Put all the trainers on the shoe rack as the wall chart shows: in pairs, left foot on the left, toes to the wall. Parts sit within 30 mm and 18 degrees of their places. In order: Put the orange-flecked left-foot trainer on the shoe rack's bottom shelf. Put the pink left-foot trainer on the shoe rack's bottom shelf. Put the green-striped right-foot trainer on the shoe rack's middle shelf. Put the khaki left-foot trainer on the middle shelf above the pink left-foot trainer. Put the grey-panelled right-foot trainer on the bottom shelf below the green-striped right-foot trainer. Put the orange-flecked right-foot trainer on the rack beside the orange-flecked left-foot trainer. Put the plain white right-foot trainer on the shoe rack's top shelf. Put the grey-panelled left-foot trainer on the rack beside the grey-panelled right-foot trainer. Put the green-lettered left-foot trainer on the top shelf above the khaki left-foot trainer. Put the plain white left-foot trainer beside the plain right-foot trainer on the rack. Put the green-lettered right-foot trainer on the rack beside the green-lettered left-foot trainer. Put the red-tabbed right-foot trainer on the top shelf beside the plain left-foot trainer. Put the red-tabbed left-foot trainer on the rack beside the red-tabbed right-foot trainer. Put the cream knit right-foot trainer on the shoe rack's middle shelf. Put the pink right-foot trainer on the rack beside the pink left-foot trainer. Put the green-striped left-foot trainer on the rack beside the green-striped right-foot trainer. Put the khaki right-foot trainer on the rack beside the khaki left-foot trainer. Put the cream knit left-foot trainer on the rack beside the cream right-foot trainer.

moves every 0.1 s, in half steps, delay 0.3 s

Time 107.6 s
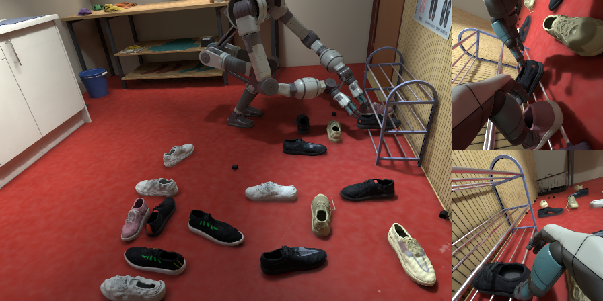C530 R692734731571569485480500402090t521502653i530613655m506614654e549680743 L721739771561579495508501600080t521492654i530392655m506392655e653647895

R426500423500502504500e429490446 L395496523500498500500t500508500i500492500m499492500
R430500409501502506500e432482440 L412496526500492500500t500511500i500490500m500490500
R433498406e434478439 L440498528500482500500t500511500i500490500m500490500
R433498406500500504500e434474439 L469498527500472500500
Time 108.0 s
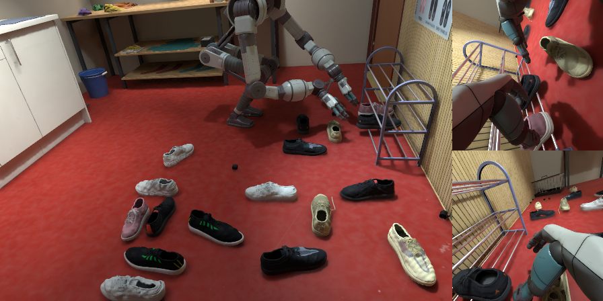C530 R672733726571569485479500402103t521496653i530620655m506620655e530681737 L702734775560579494508501600082t521493654i530391655m506391655e643651906

R431498407501500506500e437472440 L489500528501464502500
R431498407501502506500e438468442 L501498529502460499500
R431498407e440464443 L504498531502460499500
R434498408502502504500e441460444 L504498531500460500500
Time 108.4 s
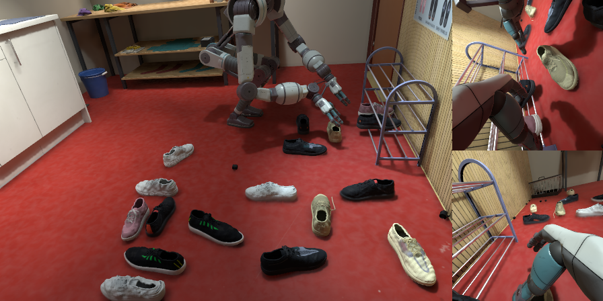C530 R658732707568571485479500402107t521494653i530622655m506622654e516677724 L688733781560580501496501600107t521506654i530379655m506379655e630657912

R431498407501502506500e444458445 L507498532500460500500
R432496409e446456446 L509498531502460499500
R431496407500502504500e446452446 L512498530502460499500
R431498407501502506500e450450449 L514498529500460500500
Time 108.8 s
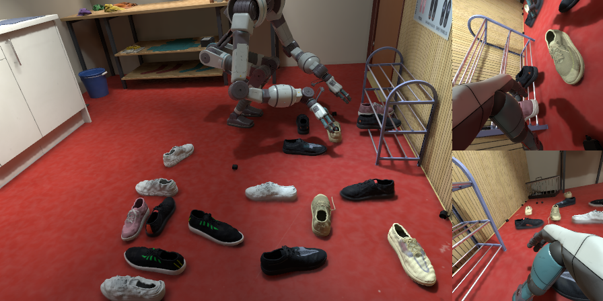C530 R642732685565574485478500402107t521494653i530622655m506622654e500667709 L689732789556581520465501594108t521507654i530378655m506378655e615666909

R431498407e453448450 L517500530500460500500e474522466
R432498409503500505500e455446451 L519500529502460499500e479522461
R432498409503500505500e459444453 L523498529502460499500e483522457
R433496406501502506500e463442456 L524498526501460502500e486520453
